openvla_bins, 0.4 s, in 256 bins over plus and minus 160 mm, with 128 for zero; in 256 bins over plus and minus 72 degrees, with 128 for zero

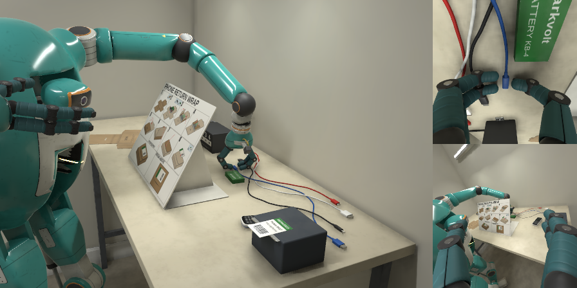R -257 -68 609, 53 -18 83, 80 44 -42, 126, tips 0 -75 146, 12 74 147, -12 74 147. L 64 82 1291, -9 86 50, -96 6 -26, 19, tips 0 18 129, 12 -17 130, -12 -17 131. Base. Camera 497, 1 -95 -32

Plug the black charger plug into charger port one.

128 128 128 128 128 128 255 128 128 128 128 128 128 128 128 128 128 127 127 128 128 128 39 128 128 128 128 128 128 128 128 128 128 128 128
